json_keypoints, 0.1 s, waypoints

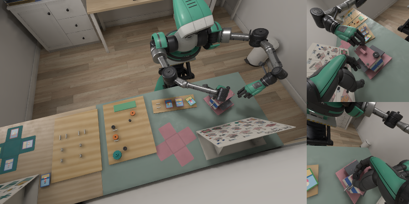R 521 75 124, 0 0 -100, -68 73 0, 22, tips 15 29 125, 24 66 125, 6 65 125, -10 40 66, -21 39 59. L 564 246 148, 0 1 -100, -11 99 1, 34, tips 16 -22 124, 24 -71 125, 6 -72 125, -10 -41 67, -21 -39 60. Base. Camera 886 -415 1021, -43 7 -90, 24 97 -4
{"right": {"points": [520.9, 74.8, 243.7, 535.6, 59.7, 123.8, 507.2, 90.0, 123.7], "thumb": [14.9, 28.9, 124.6], "index": [24.0, 65.6, 125.2], "middle": [6.2, 65.3, 125.5], "ring": [-9.9, 40.4, 65.8], "little": [-21.2, 39.4, 59.3]}, "left": {"points": [563.9, 244.8, 267.7, 560.9, 273.2, 148.0, 566.7, 219.1, 147.4], "thumb": [15.6, -22.0, 124.0], "index": [23.9, -71.2, 125.0], "middle": [6.2, -71.7, 124.9], "ring": [-9.8, -40.5, 66.5], "little": [-20.9, -38.8, 59.8]}, "base": [0.0, 0.0, 0.000]}

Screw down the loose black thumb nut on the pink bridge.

{"right": {"points": [519.9, 75.1, 243.9, 535.2, 63.5, 124.1, 507.0, 85.5, 123.7], "thumb": [15.9, 36.9, 121.7], "index": [23.0, 61.6, 124.2], "middle": [6.2, 62.3, 123.5], "ring": [-9.9, 40.5, 65.3], "little": [-20.7, 39.4, 58.4]}, "left": {"points": [563.0, 244.9, 267.2, 560.6, 272.4, 147.4, 566.4, 218.5, 147.1], "thumb": [16.7, -21.1, 124.0], "index": [24.0, -71.4, 125.1], "ring": [-9.9, -40.6, 66.5], "little": [-20.6, -38.7, 59.8]}, "base": [0.0, 0.3, 0.000]}
